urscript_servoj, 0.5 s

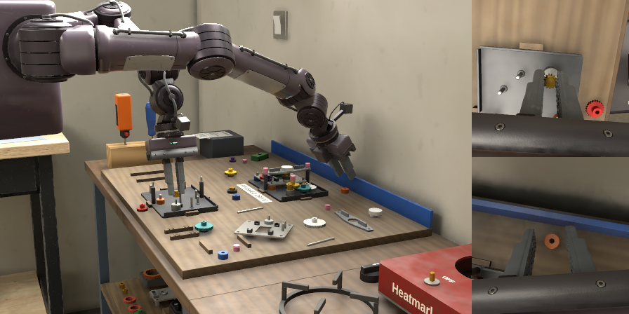R joints 90 17 -125 40 -34 9 -56, 797 -230 72, 57 5 -82, 9 -100 0, 32. L joints 99 1 -110 98 -54 6 -92, 370 -132 73, -4 -26 -96, -99 17 0, 12. Torso joints 727. Base. Camera -254 -1377 487, 52 82 -24, 84 -54 -1
servoj([1.5782, 0.2954, -2.1856, 0.6941, -0.5885, 0.1620, -0.9844]) # right
rq_move(182) # right
servoj([1.7244, 0.0202, -1.9207, 1.7109, -0.9375, 0.1092, -1.6023]) # left
rq_move(226) # left
set_torso([0.727])
set_base([0.000, 0.000, 0.0000])

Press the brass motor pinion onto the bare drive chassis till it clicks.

servoj([1.7134, 0.0176, -1.9306, 1.7061, -0.9294, 0.1000, -1.6075]) # left
rq_move(255) # left
